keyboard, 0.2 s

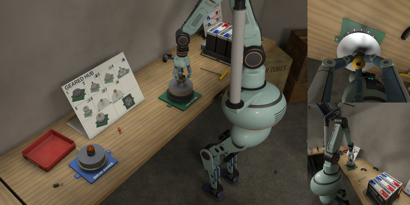R 144 994 1431, 1 100 -1, 79 -1 61, 27, tips 0 -22 146, 19 10 146, -19 11 146. Base. Camera 1133, -1 63 77, 100 1 0

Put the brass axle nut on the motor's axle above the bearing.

> e17 x15
